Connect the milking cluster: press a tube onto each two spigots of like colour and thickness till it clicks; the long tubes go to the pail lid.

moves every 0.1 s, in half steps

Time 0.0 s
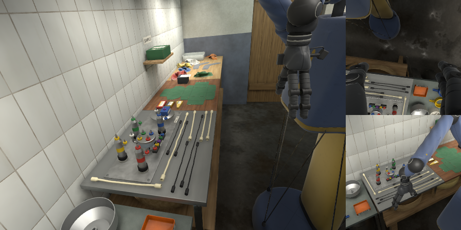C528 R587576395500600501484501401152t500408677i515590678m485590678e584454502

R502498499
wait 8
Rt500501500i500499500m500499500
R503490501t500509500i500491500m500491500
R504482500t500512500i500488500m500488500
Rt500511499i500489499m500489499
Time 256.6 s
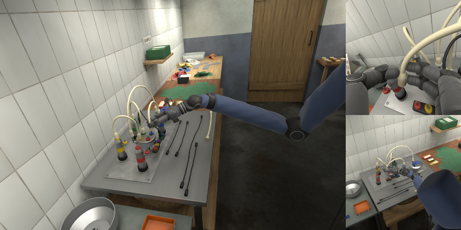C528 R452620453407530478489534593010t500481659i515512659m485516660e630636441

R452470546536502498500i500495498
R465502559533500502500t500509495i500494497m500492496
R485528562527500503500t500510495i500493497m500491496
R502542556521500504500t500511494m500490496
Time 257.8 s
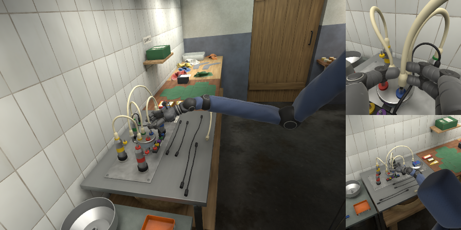C528 R447634478405531489489499599010t500482659i515511660m485516661e633632458

hold
R502496499
hold
R503498498t500509495i500494497m500491496
R503502498502500499500t500510495
R505504497
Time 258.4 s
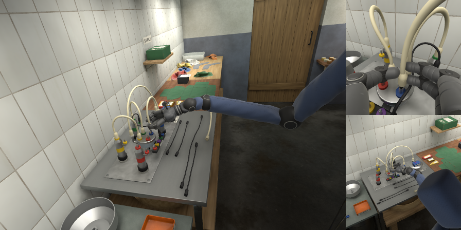C528 R447634478406531490489499599010t500482659i515511659m485516661e633632458

R503504498502498499500i500494497
R503506498501498497500
R503504498
R504506495502500499500
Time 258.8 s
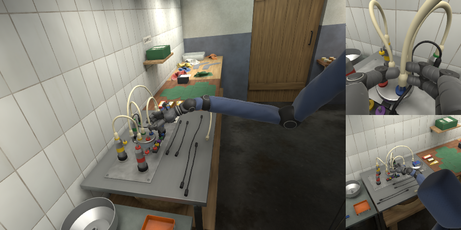C528 R447636478406532489488499599010t500482659i515511659m485517661e633632458

R502506496
R503506498
R503506498
R503506498
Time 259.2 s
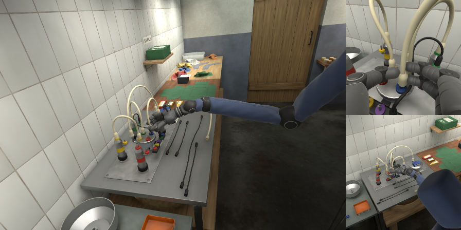C528 R448638478406533489488498599010t500482659i515511659m485517661e633632458

R502506499e498496508
R502510499t500512493i500492496m500489495
R502512499t500514492i500491495m500487494
R503512501t500516490i500489494m500486493
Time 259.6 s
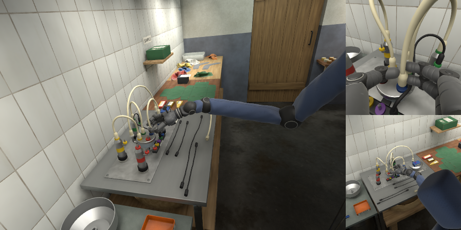C528 R447640478406532489488498599010t500482659i515511659m485517661e634632458

R503514501t500517489i500488493m500484492
R503512501t500519488i500487493m500483491
R504514500t500520488i500487493m500482491
R503516501
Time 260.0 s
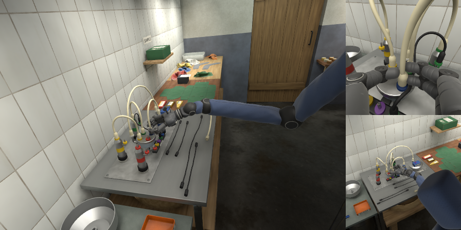C528 R447641477406532489488498599009t500482659i515509658m485516660e634632458

R503520501
R503522501
R503524501
R504522500
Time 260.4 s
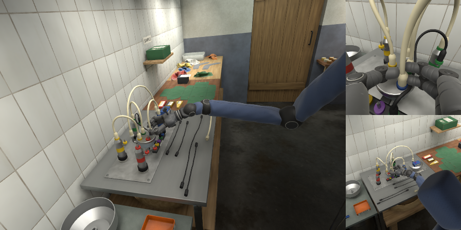C528 R447643478406532489488498599009t500482659i515509658m485516660e633632458

R504526500
R504528500
R505532501
R505536501
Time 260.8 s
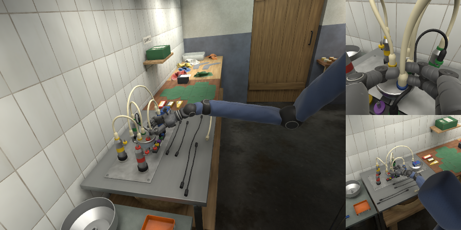C528 R447643477406532489488498599009t500482659i515509658m485516660e633632458

R505540501
R502498499
R503498501
hold
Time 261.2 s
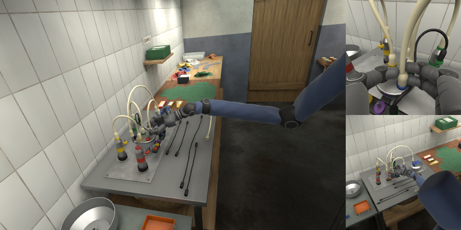C528 R447643478406534489488498599009t500482659i515509658m485516660e633632458

hold
hold
hold
R505494501
R505488501
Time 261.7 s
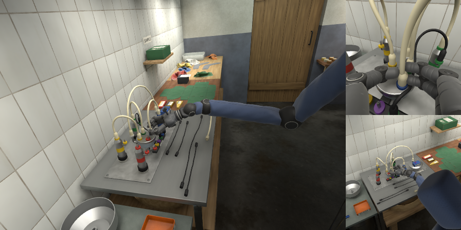C528 R447643478406533489488498599009t500481659i515509658m485516660e634632458

hold
hold
R503494498500500500500
hold
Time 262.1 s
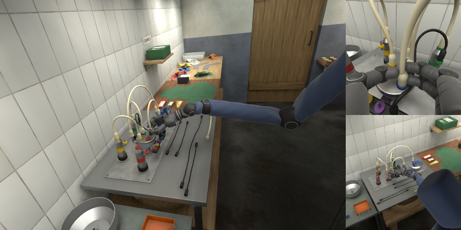C528 R447643478406533489488498599009t500482659i515509658m485516660e634632457

hold
hold
R503496498
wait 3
Rm500483491
R504492500t500513491i500495496m500489494
R504488500501500502500t500500498i500508500m500501498
Rt500492501i500515502m500508500
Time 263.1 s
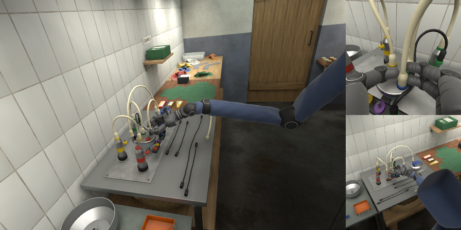C528 R447643478406533489488498599011t500481659i515512659m485517660e634632458

Rt500491501i500515501m500509500
Rt500492499i500510501m500508500
Rt500497499i500504500m500506500
Rt500500499
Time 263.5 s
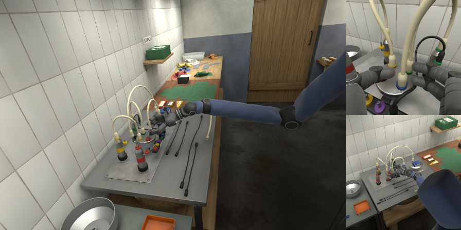C528 R448642478406533489488498599032t500472659i515526660m485527660e634632458

Rt500501500i500499500
hold
R504494500m500500501
R509492500m500499500
R511490499
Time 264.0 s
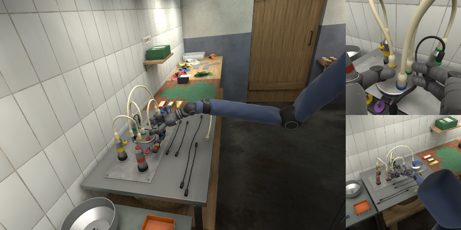C528 R448641478406533489488498599031t500473659i515525660m485528660e634632458

R515488498m500498500
R521484500
R528482500m500498500
R533478502498502501500
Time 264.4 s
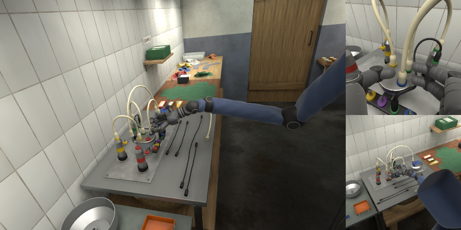C528 R451640478406533489488498599030t500473659i515525660m485527660e638633458

R533476502497508499500
R532476500496514498500m500498499
R537476497493522495500
R545472498490528494500
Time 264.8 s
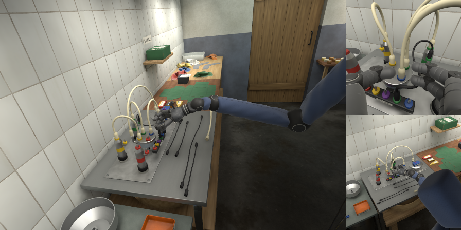C528 R459635479406534497497501600030t500473659i515525660m485526660e643637454

R548470500484532493500
R549474502482536492500e518522446
R544478500481538490500t500502499i500498499m500498499
R538482499478538490500t500500499i500499500m500500501
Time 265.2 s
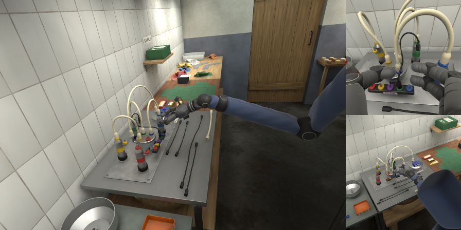C528 R469630480410541515522513597029t500473658i515525660m485524659e648642443

R531488498475538489500t500504498i500497499m500497499
R525496495472538488500t500502501i500498501m500499501
R521502493472536488500t500504499i500497499m500497499e472498475
R517508490471534486500t500501501i500499500m500499500e470494492
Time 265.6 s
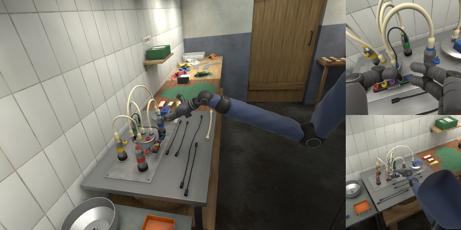C528 R474629480418551527545526586024t500476658i515522660m485523660e645643432

R515512489471534485500t500502499i500498499m500498499
R511516487469534486500t500499501i500500501m500500501
R509522483468532484500
R506524483467532482500t500499501
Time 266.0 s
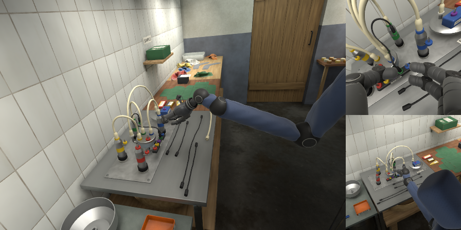C528 R477634478433567531568538563022t500477658i515522660m485522660e637641432

R507526480467532482500
R509530479467530482500
R510534478468530479500
R509534476468530479500
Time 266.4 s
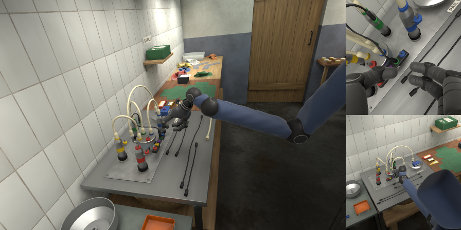C528 R479642473450582526584540536023t500477659i515522660m485522660e628637437

R509536476468530479500
R511538475468530479500
R512538477468532479500
R512538477468532479500
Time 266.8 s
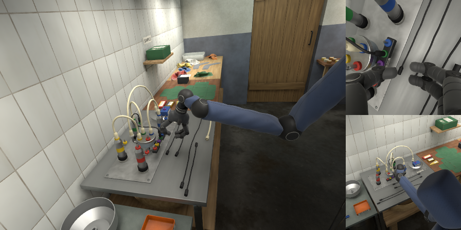C528 R481650469465592517594533510023t500477659i515522660m485522660e620633437

R512540477469532478500
R513538479470532480500
R511536482473530481500e460482479
R509530483474528483500
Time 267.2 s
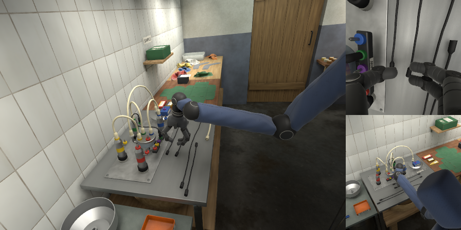C528 R484660464484599500596516478023t500477659i515522660m485522660e612630435

R506526487478526485500
R505520493483524487500
R504514495487518489500
R502508496489514493500
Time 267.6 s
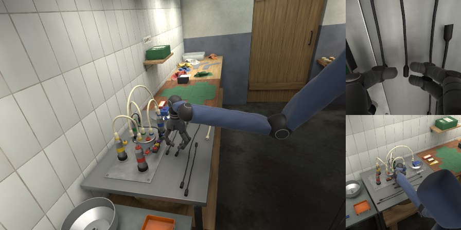C528 R485665462492599490593503462023t500477659i515522660m485522660e607627433

hold
hold
hold
hold
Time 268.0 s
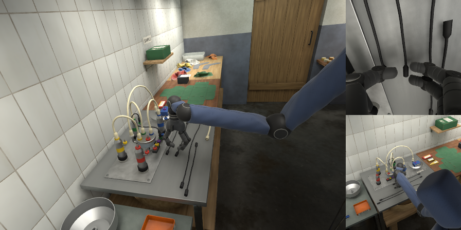C528 R485666462494599486591500458023t500477659i515522660m485522660e606626432

hold
R503496501
hold
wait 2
R503498498502500499500
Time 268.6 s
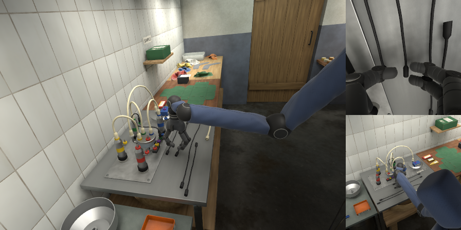C528 R485666462494599486591500458023t500477659i515522660m485522660e606626432

R505506493510496497500
R507514489516490496500
R508518486519488494500
R506518490517490493500
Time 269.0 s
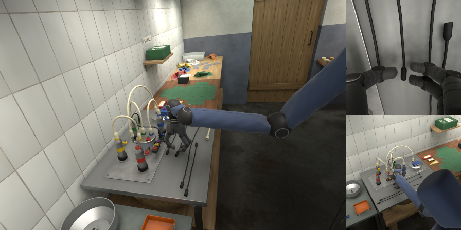C528 R486670460498600496593500463023t500477659i515522660m485522660e608627436

R504522495511494496500
R503526498
R503524498
R502518496
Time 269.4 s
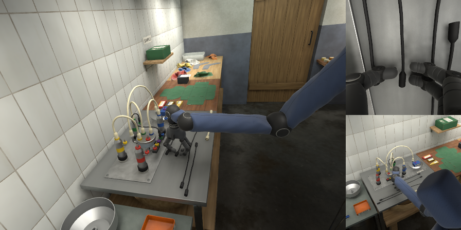C528 R486675460500600501594500466022t500477658i515522660m485522660e609627437

hold
R502506496t500505501i500496501m500496501
R501502497
Ri500496501m500496501
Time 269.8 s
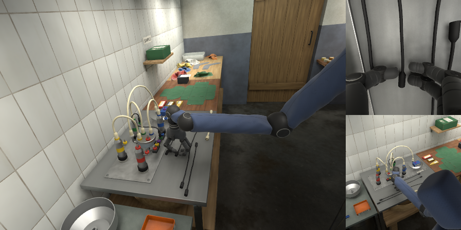C528 R486675460500600501594500466016t500480658i515518660m485519659e608627436

R503500498t500503500i500496500m500496500
Rt500503500i500496500m500496500
Rt500503500i500495500m500496500
R503498498t500498500m500501500
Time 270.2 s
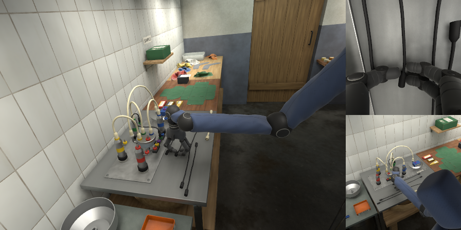C528 R486675460500600501594501466009t500483659i515514660m485515660e608627436

Ri500496500
Ri500495500m500502500
Rm500501501
Ri500496501
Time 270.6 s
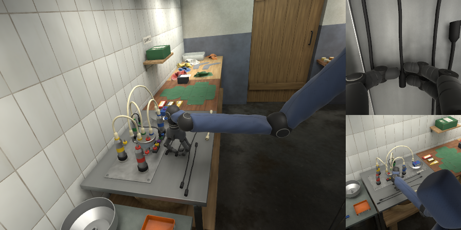C528 R486675460500600501594500466009t500481658i515509660m485516659e609627436

Ri500496501
Ri500495500
Rt500502500i500500499
Rt500504499i500499499m500498500
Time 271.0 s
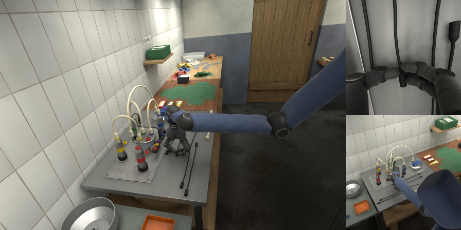C528 R486675460500600501594500466008t500480658i515505660m485516660e608627437

Rt500506498i500498498m500496499
Rt500506498
hold
Ri500496499m500496499
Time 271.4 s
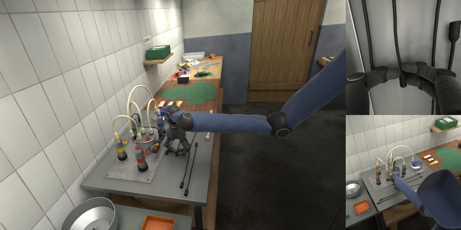C528 R486675460500600501594500466006t500483658i515506660m485516659e608627436

hold
Rt500505498
R503500498
hold
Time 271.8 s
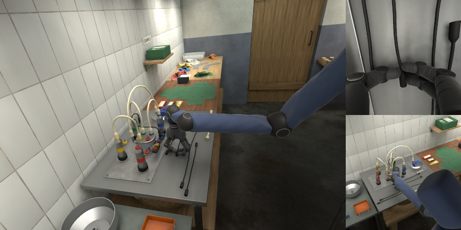C528 R486675460500600501594500466005t500483658i515506660m485516660e609627437

hold
R503490498503492505500t500507496i500494497m500494498
R503484498509484511500t500514492i500489494m500489495
R502478499517476513500t500519489i500486491m500485492
